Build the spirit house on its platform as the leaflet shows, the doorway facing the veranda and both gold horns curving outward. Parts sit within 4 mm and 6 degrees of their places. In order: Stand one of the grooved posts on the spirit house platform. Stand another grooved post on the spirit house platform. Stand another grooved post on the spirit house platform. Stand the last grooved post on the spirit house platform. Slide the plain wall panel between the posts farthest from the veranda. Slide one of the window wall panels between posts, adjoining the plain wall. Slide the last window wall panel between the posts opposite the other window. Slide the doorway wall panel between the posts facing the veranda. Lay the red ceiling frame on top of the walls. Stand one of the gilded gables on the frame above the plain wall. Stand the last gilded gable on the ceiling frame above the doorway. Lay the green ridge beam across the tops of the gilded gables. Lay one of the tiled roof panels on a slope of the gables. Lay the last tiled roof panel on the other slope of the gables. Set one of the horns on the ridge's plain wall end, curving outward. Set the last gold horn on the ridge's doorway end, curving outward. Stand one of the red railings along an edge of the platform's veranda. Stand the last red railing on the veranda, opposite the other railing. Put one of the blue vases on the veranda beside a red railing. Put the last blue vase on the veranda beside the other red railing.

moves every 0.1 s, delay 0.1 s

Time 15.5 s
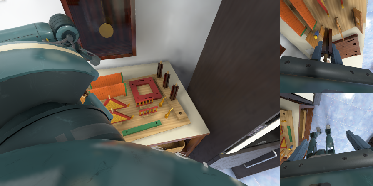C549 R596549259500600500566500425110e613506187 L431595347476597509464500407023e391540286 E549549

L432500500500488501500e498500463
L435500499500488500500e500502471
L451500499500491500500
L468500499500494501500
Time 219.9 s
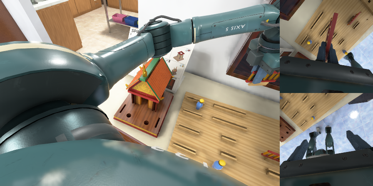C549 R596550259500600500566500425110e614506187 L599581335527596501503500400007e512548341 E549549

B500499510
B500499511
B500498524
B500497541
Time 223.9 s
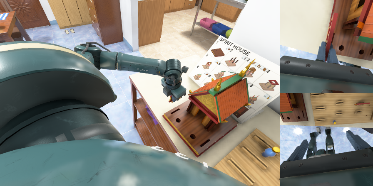C549 R596550259500600500566500425110e613506186 L543636353522597514552500415007e457571348 E549549

L499516486
L499515493
L500510498
hold
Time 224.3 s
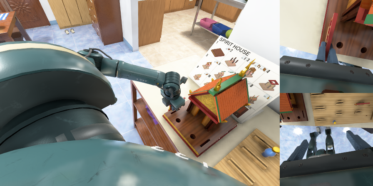C549 R596550259500600500566500425110e613506186 L542643348522597514552500414007e458574347 E549549

hold
hold
L500501500
L502503499
L503504499
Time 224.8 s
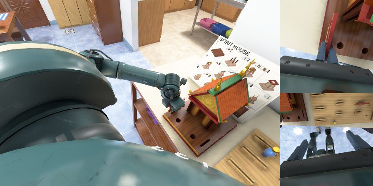C549 R596550259500600500566500425110e613506186 L543644348522597513552500415007e458574347 E549549

L504504499500499499500
L502505500
L501506500
L500506501
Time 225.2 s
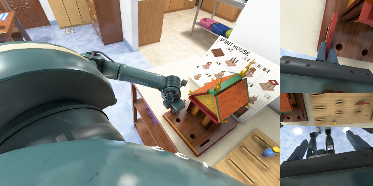C549 R596550259500600500566500425110e613506186 L544646347523596514553500415007e459575346 E549549

L500506500
L500505500
L500506500
L500506500
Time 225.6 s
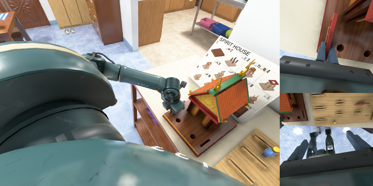C549 R596550259500600500566500425110e613506186 L544649348523596514553500415007e460576346 E549549

L500506500
L500506499e503499501
L500506499
hold
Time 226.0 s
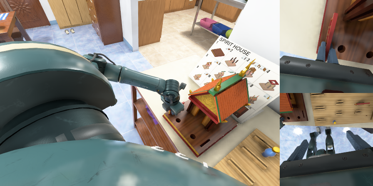C549 R596550259500600500566500425110e613506186 L544651348522596514553500415007e460576346 E549549

hold
L500500500
hold
L500500500500500500515
hold
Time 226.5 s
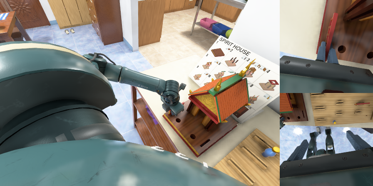C549 R596550259500600500566500425110e613506186 L544651348522596514553500415013e460576346 E549549

hold
hold
L500499500
L498491499
L496481498
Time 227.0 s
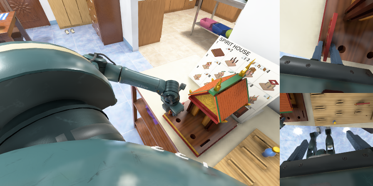C549 R596550259500600500566500425110e613506186 L544651347522596514553500415022e460576346 E549549

L494471496
L491464494500500500506
L488457491
L485451488
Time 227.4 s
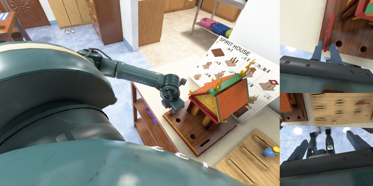C549 R596550259500600500566500425110e613506186 L540638345523596514553500415028e455570348 E549549

L483448486
L482448484
L483452484499500501500
L485457485
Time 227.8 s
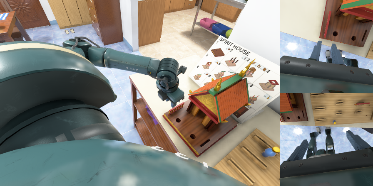C549 R596550259500600500566500425110e613506186 L533617339523596514552500415028e448561350 E549549

L487464488
L489471490
L494483494
L498493498
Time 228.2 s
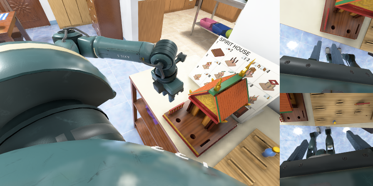C549 R596550259500600500566500425110e613506187 L528602334522596514552500415028e446557350 E549549

hold
hold
B500500499
B500498492
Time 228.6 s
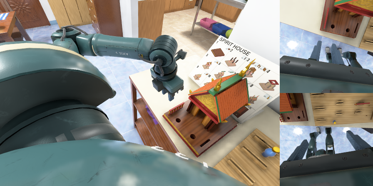C549 R596550259500600500566500425110e613506186 L528602334522597514553500415028e446557350 E549549

B500495479
B500491464
L501500499 B500488450
B500485439
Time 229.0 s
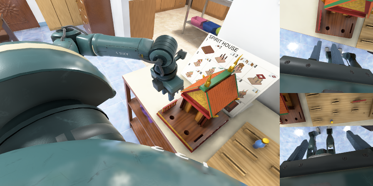C549 R596550259500600500566500424110e613506186 L528602334522597514553500415028e446557350 E549549

B499483431
B499481426
B499481424
B500482426
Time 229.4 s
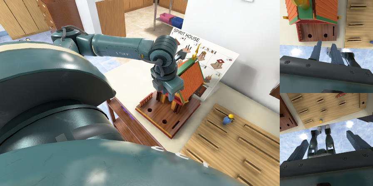C549 R596550259500600500566500424110e613506186 L528602334522597514553500415028e446557350 E549549

L500500500 B500484432
B499486440
B499488451
B500491465
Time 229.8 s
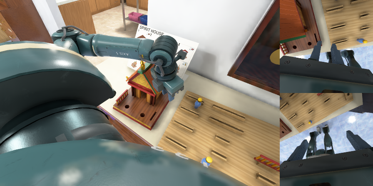C549 R596550259500600500566500425110e613506187 L528602334522597514553500415028e446557350 E549549

B500495480
B500498491
B502498488
B504495475
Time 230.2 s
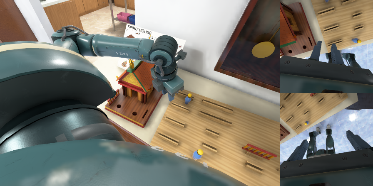C549 R597549259500600500566500425110e614506186 L528602334522597514553500415028e446557350 E549549

B505491458
B506487445
B508485435
B509484428
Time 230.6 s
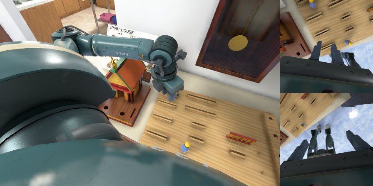C549 R597550259500600500566500424110e613506187 L528602334522597514553500415028e446557350 E549549

B509484425
B508484425
B508484428
B507486435
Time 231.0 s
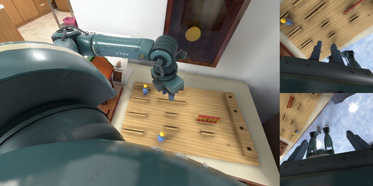C549 R596550259500600500566500425110e613506186 L528602334522597514553500415028e446557350 E549549

B506488445
B505491457
B504494471
B502497486
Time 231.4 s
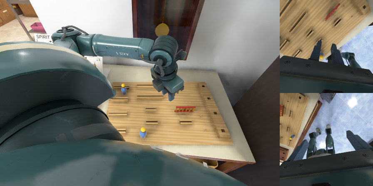C549 R596550259500600500566500425110e613506187 L528602334522597514553500415028e446557351 E549549

hold
hold
hold
hold
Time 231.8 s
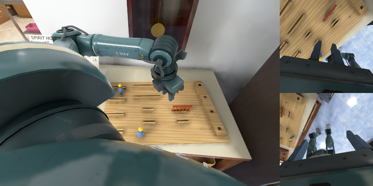C549 R596550259500600500566500425110e613506186 L528602334522597514553500415028e446557350 E549549

hold
hold
L508508504499503502500
L518517508497507505500
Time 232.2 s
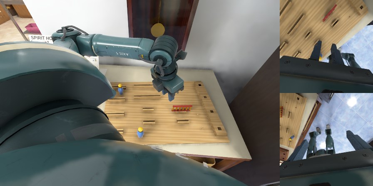C549 R597550259500600500566500425110e613506187 L529603335521597513551500414028e447558351 E549549

L526525511496511507500
L531529514496513508500
L535533517497515510500
L539536519497517511500
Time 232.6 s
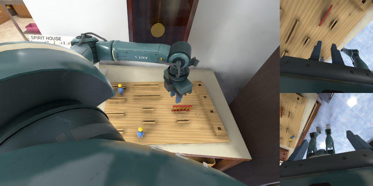C549 R596550259500600500566500425110e613506187 L542615341511599504535500406028e463564351 E549549

L539536518497517511500
L536534517498515510500
L531529516499513509500
L527525514499512507500
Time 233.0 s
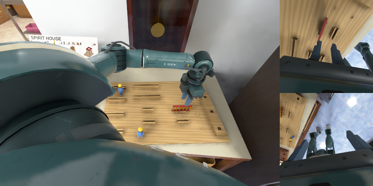C549 R596550259500600500566500425110e613506186 L556629348495600499514500401028e485569348 E549549

L522520512500510506500
L517517510501507505500
L510515506501504503500
L504514503
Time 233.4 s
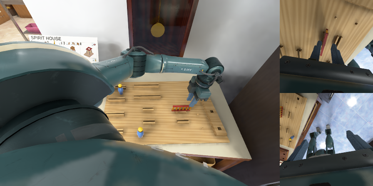C549 R596550259500600500566500425110e613506187 L564637352488599499503500400028e497570343 E549549

L500510501500501500500
hold
hold
hold
L499507501
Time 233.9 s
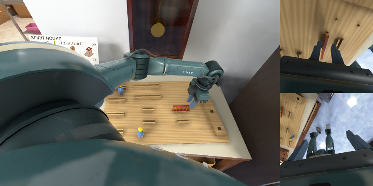C549 R596550259500600500566500425110e613506187 L564639352487599499502500400028e498571342 E549549

L497516502501500499500
L496523501
L496524501
L498522500
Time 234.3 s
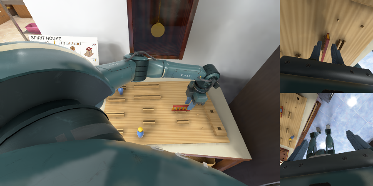C549 R596550259500600500566500425110e613506186 L563646353488599500502500400028e498574341 E549549

L498517500500500500472
L499510500
L500505500
hold
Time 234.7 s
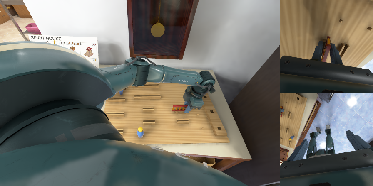C549 R596550259500600500566500425110e613506186 L562652353488599500502500400013e498576339 E549549

hold
hold
hold
L500492500
L500483500500501500500
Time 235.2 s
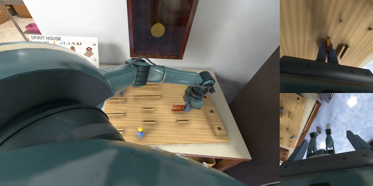C549 R596550259500600500566500425110e613506186 L562652353488599500502500400007e498576340 E549549

L500475500500509500500
L499473501500518501500
L500472501500525500500
L501473501500530500500
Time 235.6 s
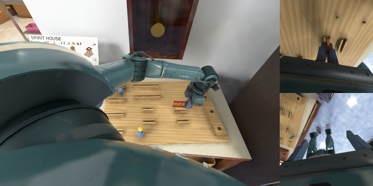C549 R596550259500600500566500425110e613506186 L562642353488599502485501401007e496571343 E549549

L501473501500532500500
L500475501500530501500
L500484501500519501500
hold
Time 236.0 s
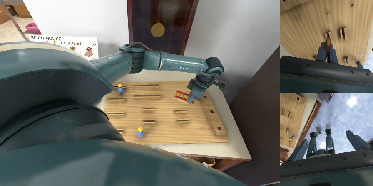C549 R596550259500600500566500425110e613506187 L562632353490599507445501417007e494566346 E549549

hold
L500500500
B500500501
B499501508
